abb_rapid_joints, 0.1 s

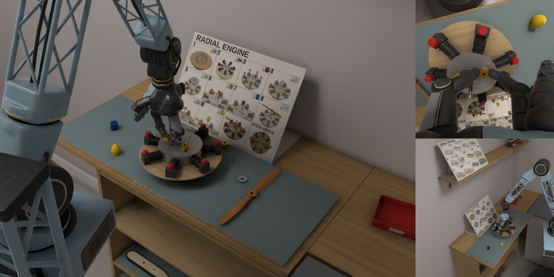R joints 23 19 13 130 -6 28 -60, 547 -94 1014, 7 1 -100, 57 82 5, 15, tips 0 -22 175, 30 116 165, 0 17 176, -30 116 164. Torso joints 560. Base. Camera -526 -553 1844, 77 24 -59, 31 -95 1
MoveAbsJ [23.2,18.8,13.1,130.0,-6.4,27.9,-60.3], vmax, fine, tool0;
g_MoveTo 15.4;
Set_thumb [0.0,-21.9,174.6];
Set_index [30.3,115.9,164.6];
Set_middle [0.0,16.8,176.3];
Set_ring [-30.3,116.3,163.9];
Set_torso [560.1];
Set_base [0.0,0.0,0.0];

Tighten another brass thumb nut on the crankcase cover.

MoveAbsJ [19.4,18.6,8.8,129.8,-3.3,28.2,-46.0], vmax, fine, tool0;
g_MoveTo 0.4;
Set_thumb [0.0,-12.8,171.3];
Set_index [30.3,108.1,169.3];
Set_middle [0.0,3.4,171.4];
Set_ring [-30.3,108.3,169.4];
Set_base [-0.1,0.0,0.0];
